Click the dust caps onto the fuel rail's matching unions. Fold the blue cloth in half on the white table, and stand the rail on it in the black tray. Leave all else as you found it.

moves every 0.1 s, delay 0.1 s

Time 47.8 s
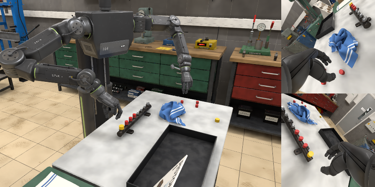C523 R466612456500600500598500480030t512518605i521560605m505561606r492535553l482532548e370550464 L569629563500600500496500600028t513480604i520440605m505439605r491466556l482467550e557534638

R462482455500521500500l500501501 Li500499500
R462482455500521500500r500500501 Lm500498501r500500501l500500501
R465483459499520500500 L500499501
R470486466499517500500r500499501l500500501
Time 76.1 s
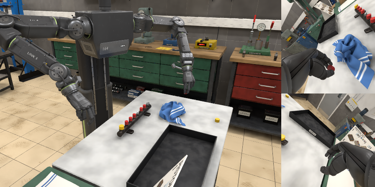C523 R447604434500600500584500446031t513518605i520561605m505561606r492534555l482533550e366520464 L563620544500600500496500600011t513473605i520449605m505450605r492465548l482466544e563537629

L441499466t500491497r500499499l500499499e514518466
L442499466
L442499466
L442499467
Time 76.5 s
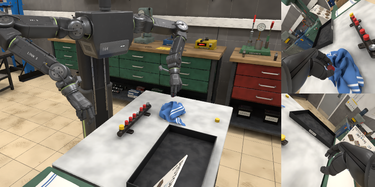C523 R447603434500600500584500446031t513518605i520561605m505561606r492534555l482533550e366520464 L543620532500600500496500600011t512473604i520449605m505450605r492464547l482465543e567544616

L441499467
L441499467e502532442
L441499467
L441500467
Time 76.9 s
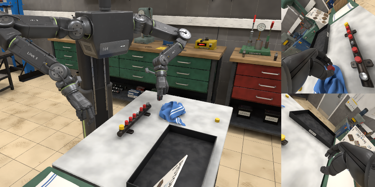C523 R447603434500600500584500446031t513518605i520561605m505561606r492534555l482533550e366520464 L522620520500600500496500600011t512473604i520449605m505450605r492464547l482465542e568556596

L442501468
L446503470e479530440
L460511478
L475518487
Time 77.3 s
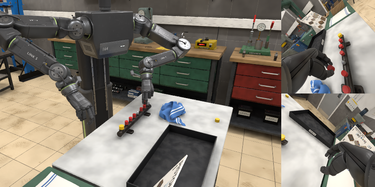C523 R447604434500600500584500446031t513518605i520561605m505561606r492534555l482533550e366520464 L502621509500600500496500600011t512473604i520449605m505450605r492464547l482465542e561567576

L490516496
hold
L500502502
hold
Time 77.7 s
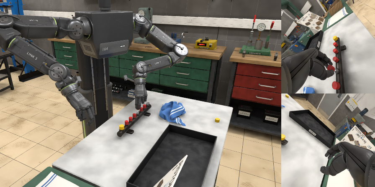C523 R447604434500600500584500446031t513518605i520561605m505561606r492534555l482533550e366520464 L498626507500600500496500600011t512473604i520449605m505450605r492464547l482465542e558570574

hold
hold
hold
L501499502
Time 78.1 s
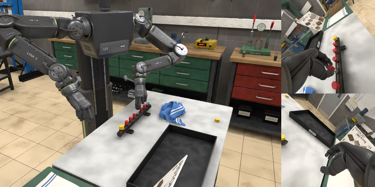C523 R447604434500600500584500446031t513518605i520561605m505561606r492534555l482533550e366520464 L498626507500600500496500600011t512473604i520449605m505450605r492464547l482465542e558570574

hold
L501500502
hold
hold
L500504501
